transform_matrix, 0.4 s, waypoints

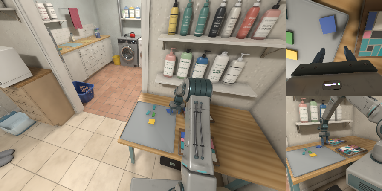R 647 -82 60, 0 0 -100, 14 -99 0, 62. Base. Camera 10 154 749, 78 4 -62, 5 -100 0
matrix: 0.990 0.140 -0.001 0.647 0.140 -0.990 -0.001 -0.082 -0.001 0.001 -1.000 0.060; gripper: 0.062
base: 0.000 0.000 0.000

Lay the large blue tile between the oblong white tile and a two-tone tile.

matrix: 0.969 0.248 0.003 0.718 0.248 -0.969 0.000 -0.058 0.003 0.001 -1.000 0.043
